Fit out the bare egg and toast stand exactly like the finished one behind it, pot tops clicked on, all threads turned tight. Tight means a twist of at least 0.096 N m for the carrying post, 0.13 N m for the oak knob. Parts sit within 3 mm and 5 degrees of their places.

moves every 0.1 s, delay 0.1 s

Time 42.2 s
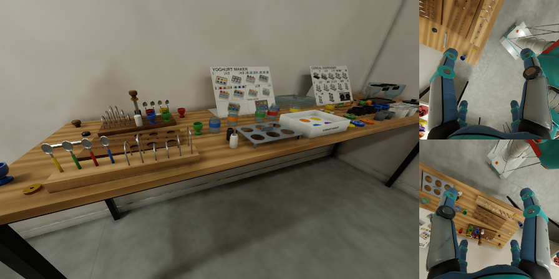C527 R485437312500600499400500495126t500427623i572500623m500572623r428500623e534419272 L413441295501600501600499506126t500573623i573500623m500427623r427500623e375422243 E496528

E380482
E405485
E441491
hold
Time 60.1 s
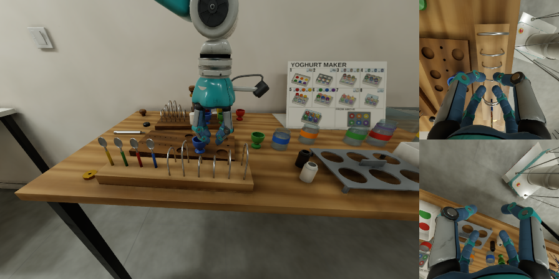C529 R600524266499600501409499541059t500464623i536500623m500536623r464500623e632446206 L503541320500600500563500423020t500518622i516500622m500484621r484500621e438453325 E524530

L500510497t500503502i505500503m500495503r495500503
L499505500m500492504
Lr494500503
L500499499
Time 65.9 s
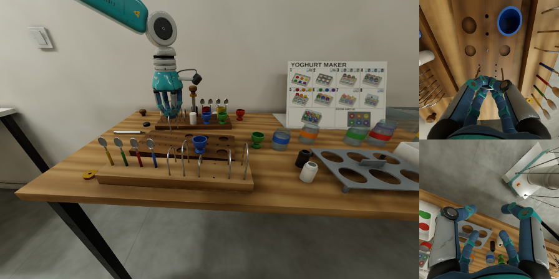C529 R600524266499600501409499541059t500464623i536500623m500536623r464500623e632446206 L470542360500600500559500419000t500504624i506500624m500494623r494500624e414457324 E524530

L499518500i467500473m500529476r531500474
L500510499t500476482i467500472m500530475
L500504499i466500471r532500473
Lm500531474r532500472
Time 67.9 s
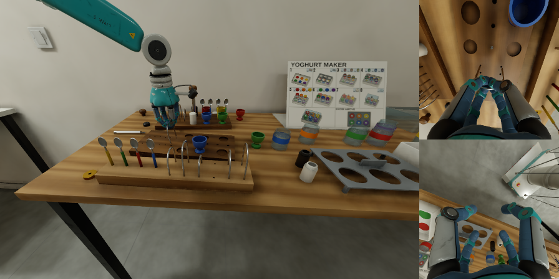C529 R600524266499600501409499541059t500464623i536500623m500536623r464500623e632446206 L467551361501600508563505423000t500503624i506500624m500495623r495500623e412461324 E524530

hold
L500501499
hold
hold
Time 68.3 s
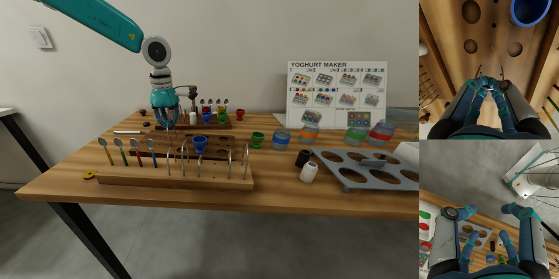C529 R600524266499600501409499541059t500464623i536500623m500536623r464500623e632446206 L467551361501600508564505423000t500503624i506500624m500495623r495500623e412461324 E524530

hold
L499499499
hold
hold
hold
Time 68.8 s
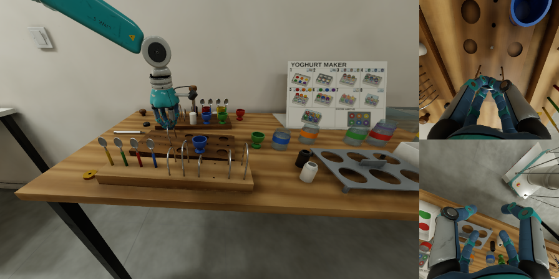C529 R600524266499600501409499541059t500464623i536500623m500536623r464500623e632446206 L467552360501600508564505423000t500503624i506500624m500495623r495500623e412461324 E524530

hold
hold
hold
L499499499500499500500
hold
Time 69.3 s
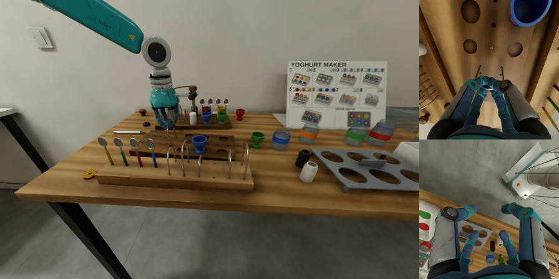C529 R600524266499600501409499541059t500464623i536500623m500536623r464500623e632446206 L467552360501600508564505423000t500503624i506500624m500495623r495500623e412461324 E524530

hold
hold
hold
hold
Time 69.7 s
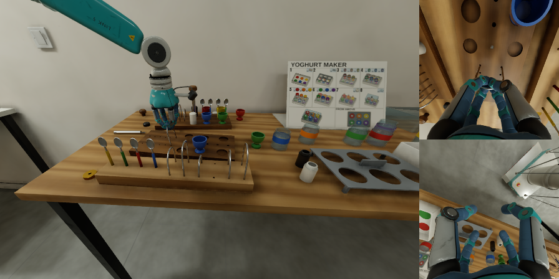C529 R600524266499600501409499541059t500464623i536500623m500536623r464500623e632446206 L467552360501600508564505424000t500503624i506500624m500495623r495500623e412461324 E524530

L500500500
L500501500
hold
L500500499
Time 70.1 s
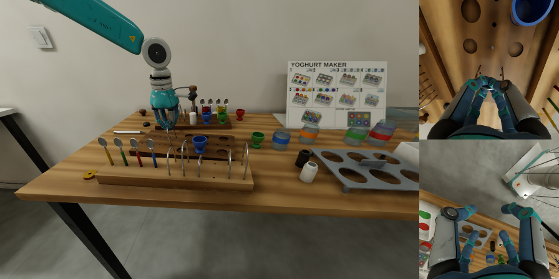C529 R600524266499600501409499541059t500464623i536500623m500536623r464500623e632446206 L467552361501600508564505424000t500503624i506500624m500495623r495500623e412462324 E524530

L500501499
hold
L499500500
hold
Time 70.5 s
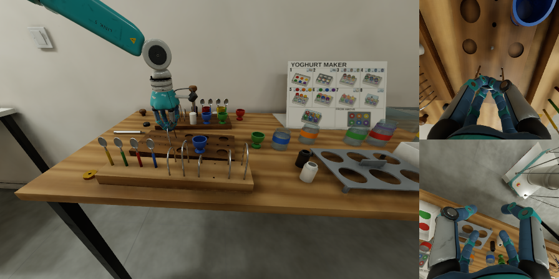C529 R600524266499600501409499541059t500464623i536500623m500536623r464500623e632446206 L467553361501600508564505424000t500503624i506500624m500495623r495500623e413462324 E524530

hold
hold
L503500498
L505502498
L505502498
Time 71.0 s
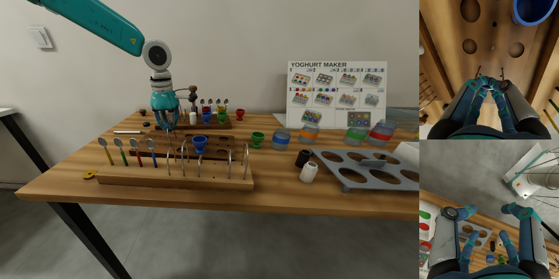C529 R600524266499600501409499541059t500464623i536500623m500536623r464500623e632446206 L467554360501600508564505424000t500503624i506500624m500495623r495500623e413463324 E524530

L503502499t500474480m500532471
Lt500482486i473500477m500524480r526500479
Lt500499496i492500492m500506494r507500493
Lt500512500i508500498m500491500r492500499
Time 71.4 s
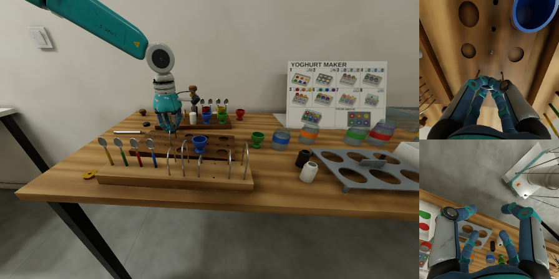C529 R600524266499600501409499541059t500464623i536500623m500536623r464500623e632446206 L469555360501600508564505424000t500504624i506500624m500495623r494500624e414464325 E524530

Lt500511500i509500500m500490501r490500500
hold
Li505500501
hold
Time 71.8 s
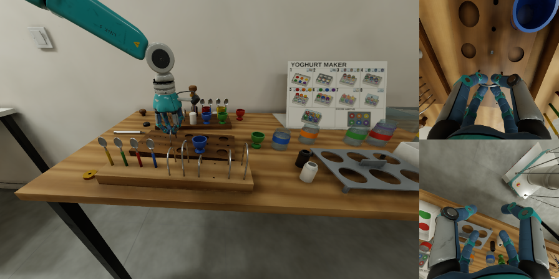C529 R600524266499600501409499541059t500464623i536500623m500536623r464500623e632446206 L469555360501600508564505424014t500514623i513500623m500487623r487500623e414464325 E524530

hold
hold
L500493499
L500486499t500503500i503500500m500497500r497500500
L502480497
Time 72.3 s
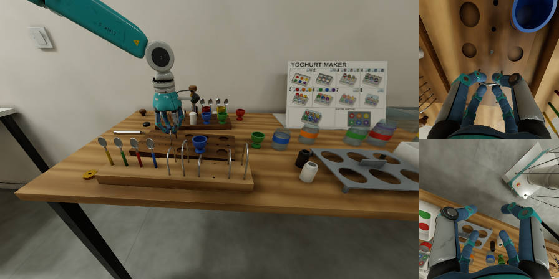C529 R600524266499600501409499541059t500464623i536500623m500536623r464500623e632446206 L469553360501600508564505424018t500516623i516500623m500484623r484500623e414463324 E524530

L505478493i503500500
L514477486499500500500
L524479477e513486501
L533481469499500500500
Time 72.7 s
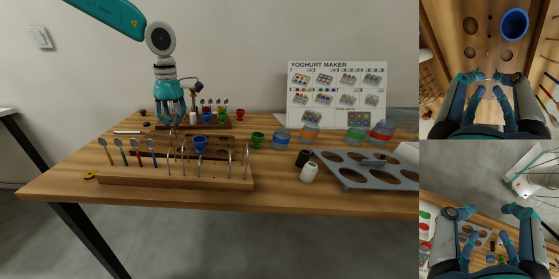C529 R600524266499600501409499541059t500464623i536500623m500536623r464500623e632446206 L473544356501600507564505424023t500518623i518500623m500482623r481500623e414458324 E524530

L536483465498500500500
L537485464498500500500
L538487464498500500500
L538488464498500501500
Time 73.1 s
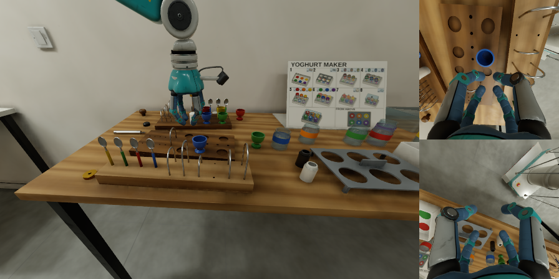C529 R600524266499600501409499541059t500464623i536500623m500536623r464500623e632446206 L489538341501600505564503423023t500518623i519500623m500482623r481500623e422453324 E524530

L538489464e535492500
L537492464498500500500e535494499
L536495465e535498498
L529501472e530503498
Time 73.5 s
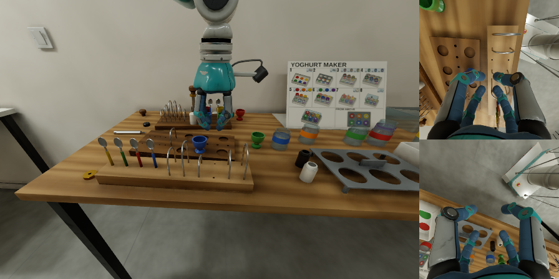C529 R600524266499600501409499541059t500464623i536500623m500536623r464500623e632446206 L505535325500600502564501423023t500518623i519500623m500482623r481500623e437451325 E524530

L521507480499500500500e524505498
L510511490e513509500
L503511497e505508501
L500507499
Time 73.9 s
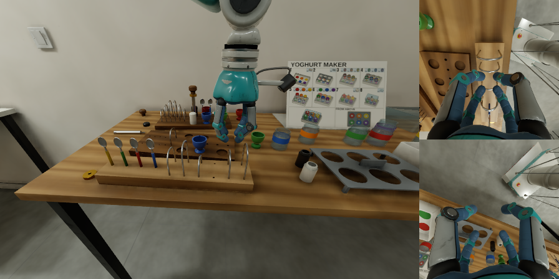C529 R600524266499600501409499541059t500464623i536500623m500536623r464500623e632446206 L513538318500600500564500423023t500518623i519500623m500482623r481500623e447453324 E524530

hold
L499499499
hold
hold
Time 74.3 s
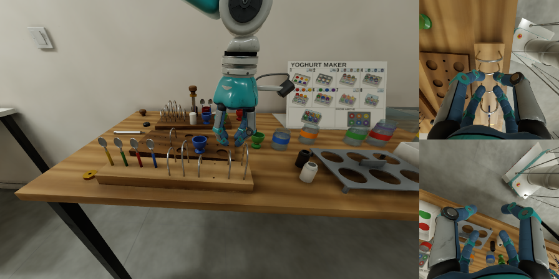C529 R600524266499600501409499541059t500464623i536500623m500536623r464500623e632446206 L513540318500600500564500423023t500518623i519500623m500482623r481500623e447454324 E524530

hold
L500501500500500497500
L499504500499500494500
L498509499499499490500
L498513499499499487500
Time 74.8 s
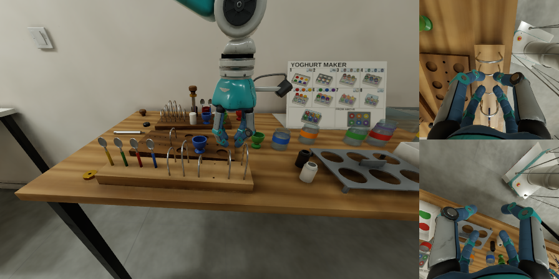C529 R600524266499600501409499541059t500464623i536500623m500536623r464500623e632446206 L513541318504600500564497423023t500518623i519500623m500482623r481500623e445455325 E524530

L498517499499500490500
L499517500
L500514499
L500509499
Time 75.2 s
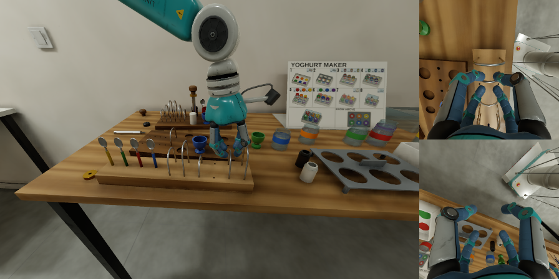C529 R600524266499600501409499541059t500464623i536500623m500536623r464500623e632446206 L512548318517598498564488424023t500518623i519500623m500482623r481500623e440460326 E524530

L499504500
hold
L500499499
Lt500495500i496500500m500505500r505500500
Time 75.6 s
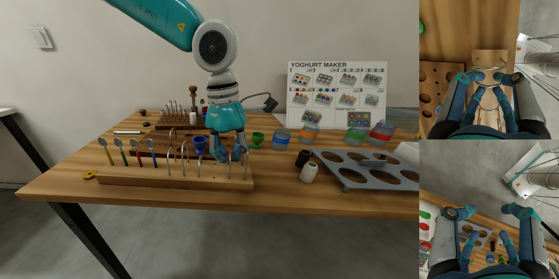C529 R600524266499600501409499541059t500464623i536500623m500536623r464500623e632446206 L512551318517598498564488424023t500518623i519500623m500482623r481500623e440462326 E524530

Li495500500
Lt500495500i495500500m500506500r506500500
Lt500494500i494500500m500506500r506500500
Lt500495500i494500500m500506500r506500500
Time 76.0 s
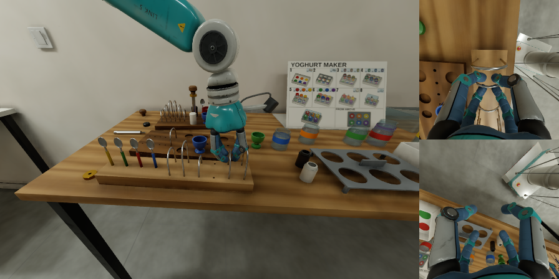C529 R600524266499600501409499541059t500464623i536500623m500536623r464500623e632446206 L513551318517598498564488424015t500514623i515500623m500486624r485500624e440462326 E524530

Lt500495500i494500500m500506500r506500500
Lt500494499i494500499m500506499r506500499
Li494500499m500507499r506500499
Lt500495499i494500499r506500499
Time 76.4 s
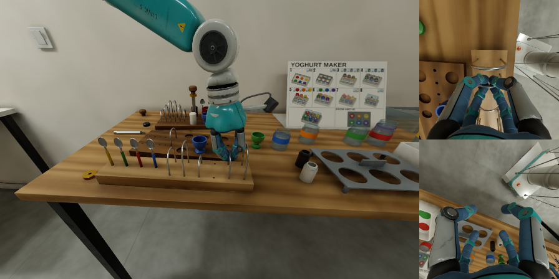C529 R600524266499600501409499541059t500464623i536500623m500536623r464500623e632446206 L513551318517598498564488424003t500508623i509500624m500492624r491500624e440462326 E524530

Lt500497499i495500498m500505498r505500498
Lt500495498i492500496m500508496r508500496
Lt500494497r509500495
Lm500508496
L499498499r508500496
L499496499
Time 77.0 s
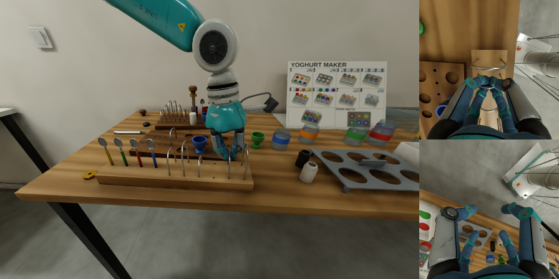C529 R600524266499600501409499541059t500464623i536500623m500536623r464500623e632446206 L513551318517598498564488424000t500506624i508500624m500493624r493500624e440462326 E524530

L499493499t500491495i487500493m500514492r514500492
L500490499t500482488i474500482m500526481r526500481
L500488499t500475480i465500469m500535468r535500468
L500488499501500504500m500535468
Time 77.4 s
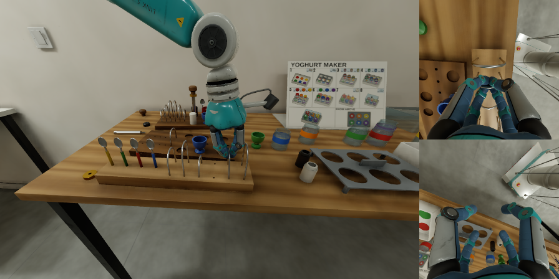C529 R600524266499600501409499541059t500464623i536500623m500536623r464500623e632446206 L512548318517598498564488424000t500505623i507500624m500494624r494500624e439461326 E524530

L501489499501500509500
L502489499501500512500
L502489500501500511500t500477482
L500490500501500507500
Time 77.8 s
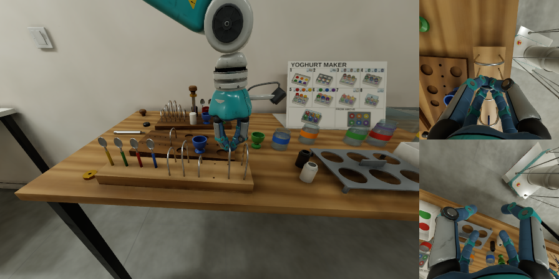C529 R600524266499600501409499541059t500464623i536500623m500536623r464500623e632446206 L512544318506600500565496424000t500504622i506500623m500495623r495500623e444457325 E524530

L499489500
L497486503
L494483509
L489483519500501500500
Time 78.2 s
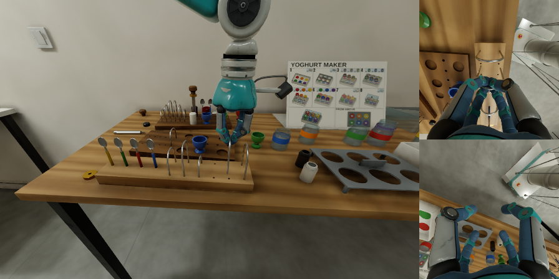C529 R600524266499600501409499541059t500464623i536500623m500536623r464500623e632446206 L512540319500600500565500424000t500504622i506500623m500495623r495500623e446455324 E524530

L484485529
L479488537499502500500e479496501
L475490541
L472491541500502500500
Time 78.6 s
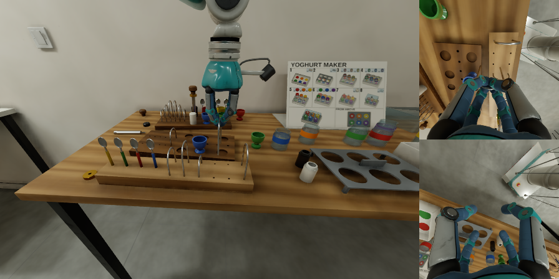C529 R600524266499600501409499541059t500464623i536500623m500536623r464500623e632446206 L506534331500600500563500423000t500504622i506500623m500495623r495500623e439452325 E524530

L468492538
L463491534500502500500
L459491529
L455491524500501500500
